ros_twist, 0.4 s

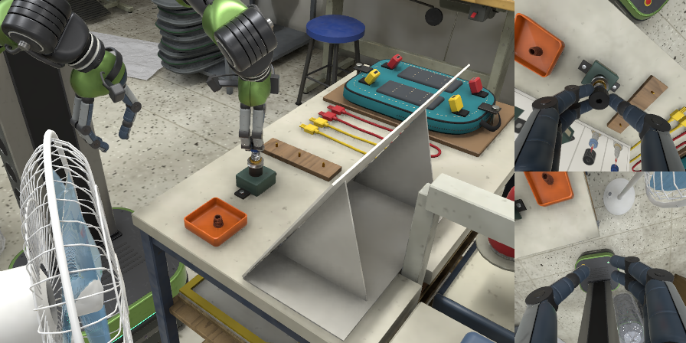R 515 -109 163, 0 0 -100, -7 -100 0, 27, tips 0 -23 145, 12 21 146, -12 21 147. L 636 117 108, 0 -1 -100, -57 82 -1, 16, tips 0 17 145, 12 -17 147, -12 -15 146. Base. Camera 1241 -462 647, -58 56 -59, 70 72 -1

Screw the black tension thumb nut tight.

right_twist: {linear: {x: 0.001, y: 0.001, z: 0.000}, angular: {x: 0.00, y: 0.00, z: 0.00}}
right_gripper: {position: 0.027}
right_thumb: {thumb_x: 0.000, thumb_y: 0.000, thumb_z: 0.000}
right_index: {index_x: 0.000, index_y: 0.000, index_z: 0.000}
right_middle: {middle_x: 0.000, middle_y: 0.000, middle_z: 0.000}
left_twist: {linear: {x: 0.001, y: 0.002, z: 0.001}, angular: {x: 0.01, y: 0.00, z: -1.35}}
left_gripper: {position: 0.001}
left_thumb: {thumb_x: 0.000, thumb_y: 0.000, thumb_z: 0.000}
left_index: {index_x: 0.000, index_y: 0.003, index_z: -0.002}
left_middle: {middle_x: 0.000, middle_y: 0.000, middle_z: 0.000}
cmd_vel: {linear: {x: 0.001, y: 0.000}, angular: {z: -0.001}}
